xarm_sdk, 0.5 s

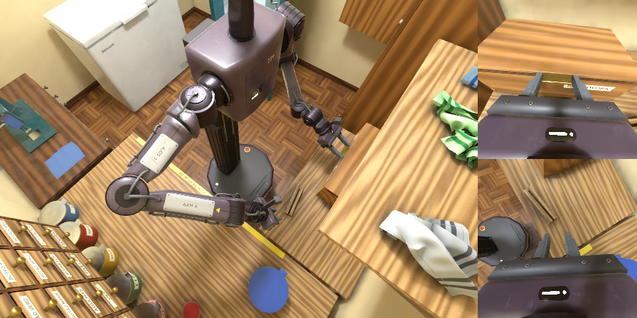R 418 -257 981, 37 41 -83, 89 -42 18, 29. L 487 163 975, 88 2 -47, 2 -100 0, 60. Base. Camera 432 -456 1879, -29 30 -91, 78 63 -4
right.set_servo_cartesian([417.9, -257.1, 980.6, 167.8, -31.5, 70.9])
right.set_gripper_position(222)
left.set_servo_cartesian([486.7, 163.3, 975.0, -179.9, -62.0, 1.0])
left.set_gripper_position(463)
base.move(0.0, 0.0, 0.0)

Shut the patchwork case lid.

right.set_servo_cartesian([417.5, -257.2, 980.8, 167.8, -31.5, 71.0])
left.set_servo_cartesian([485.8, 163.5, 964.5, -179.9, -61.9, 1.5])
left.set_gripper_position(440)
base.move(0.0, 0.1, 0.0)
